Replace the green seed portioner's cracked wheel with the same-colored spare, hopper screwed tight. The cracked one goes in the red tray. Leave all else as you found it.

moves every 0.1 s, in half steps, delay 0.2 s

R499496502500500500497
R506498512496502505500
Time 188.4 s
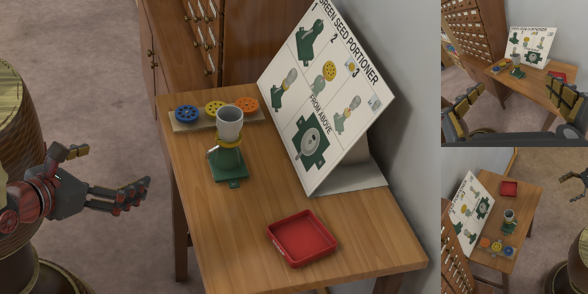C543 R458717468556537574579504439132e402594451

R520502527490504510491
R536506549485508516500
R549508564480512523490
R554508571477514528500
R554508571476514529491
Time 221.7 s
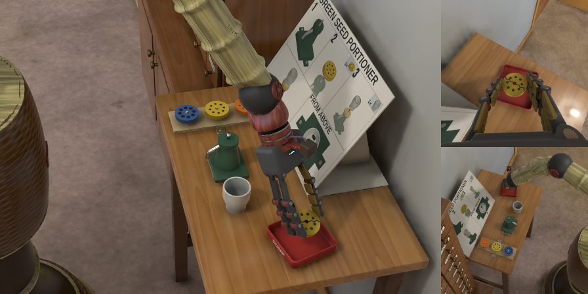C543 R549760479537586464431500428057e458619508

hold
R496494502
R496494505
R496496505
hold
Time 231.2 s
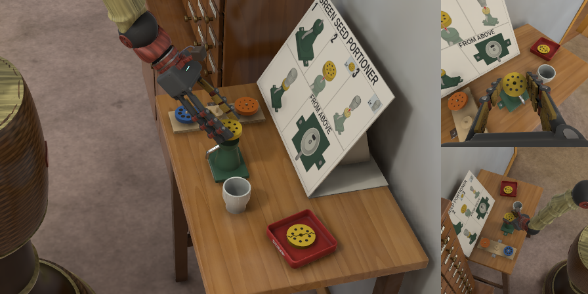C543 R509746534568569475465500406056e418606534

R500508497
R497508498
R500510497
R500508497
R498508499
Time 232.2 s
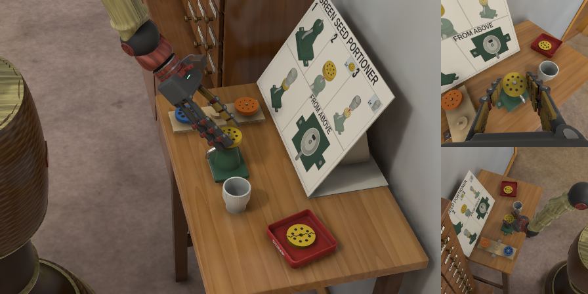C543 R509752534567569474465500406056e420610535

hold
R500498497500500500500
hold
hold
hold
R500498497500500500512
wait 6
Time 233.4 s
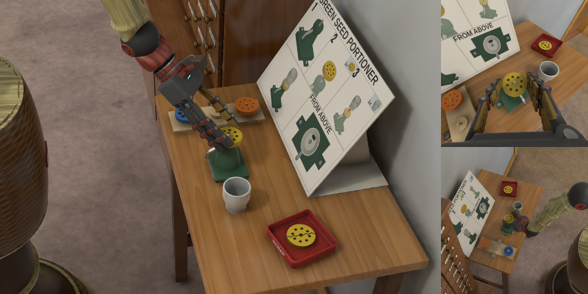C543 R510752534568569474465500406065e420610535

hold
R498490499
R498472499
R498456496502500504500
R497458490506502515503
R500472483511504526504
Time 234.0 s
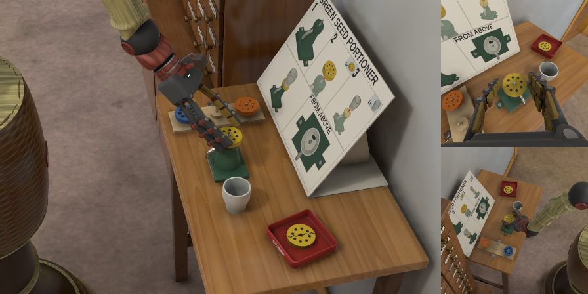C543 R510749534567569475465500406068e418606534

R504484471514506531500
R510492457516506532507
R510500443514504531500
R511504436513504530500
R510508440512504524500
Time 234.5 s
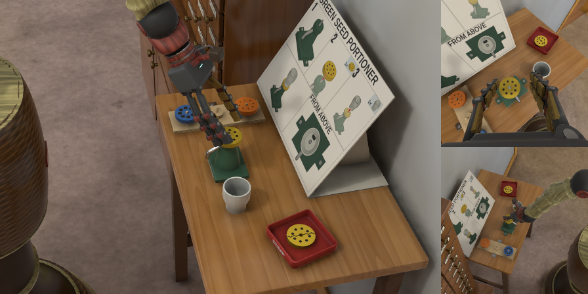C543 R511744527549585481462501408075e428593527

R510510447508504519500
R506510452507502518500e555500466
R506508455505502516504
R508506459508502516500
R503514462507502518500
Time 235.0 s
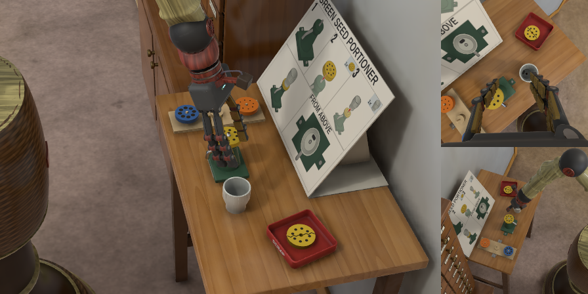C543 R514746513530594487459501409075e444589518

R506514469507502518500
R504510471507502518504
R503510472510504520500
R501516478512504524500
R501516488510502523500
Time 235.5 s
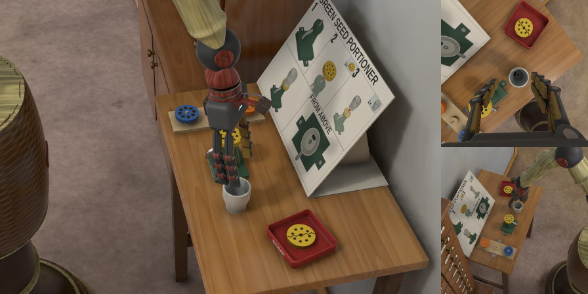C543 R515750505516598492457500410080e451591512

R498514496508502516500
R497506500504502508500
hold
hold
hold
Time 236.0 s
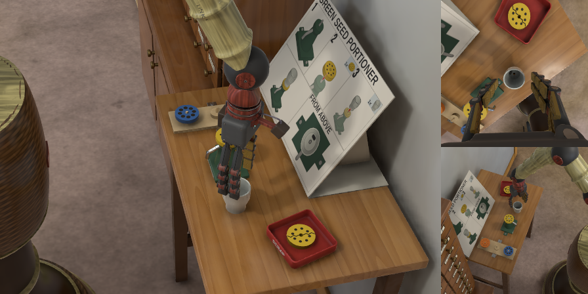C543 R516754502499600500455500411080e457598507

hold
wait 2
R498496503
hold
hold
R497498500
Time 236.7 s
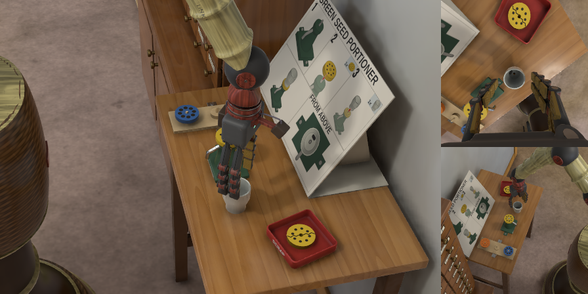C543 R516754502500600500455500411080e457598507

R497498500500500500496
R497510500
R497528500500500500492
R496540502
R497540500501498498466
